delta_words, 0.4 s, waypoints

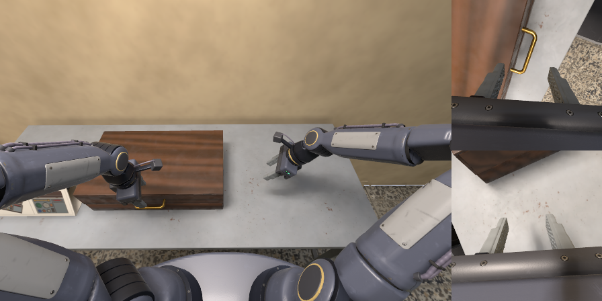R 155 618 399, -47 87 16, 31 0 95, 53. L -260 579 287, 0 99 12, 23 12 -97, 62. Base. Head 0 52. Camera 801, 0 78 62, 100 0 0

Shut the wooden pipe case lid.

R right 0 L right 5 up 25 away 2 tipaway 1 ccw 5 tipright 1 open 4 B500500500
